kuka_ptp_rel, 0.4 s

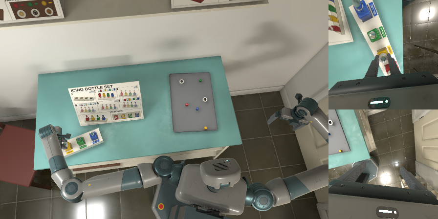R joints 115 58 -86 116 -67 107 -119, 480 -319 320, 0 0 -100, 0 -100 0, 128. L joints 82 124 -89 82 -85 85 72, 89 861 105, 0 0 -100, -92 -40 0, 31. Torso joints 647. Base. Camera -121 212 1659, 36 8 -93, 27 -96 2

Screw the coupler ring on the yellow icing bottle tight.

R: PTP_REL {A1 0.10, A2 -0.04, A3 0.04, A4 -0.11, A5 0.10, A6 0.11, A7 -0.02}
L: PTP_REL {A1 0.84, A2 -0.03, A3 0.13, A4 0.13, A5 -0.66, A6 0.77, A7 -47.59}
L: GRIP(25.0)
SET_torso({t1 -1.2})
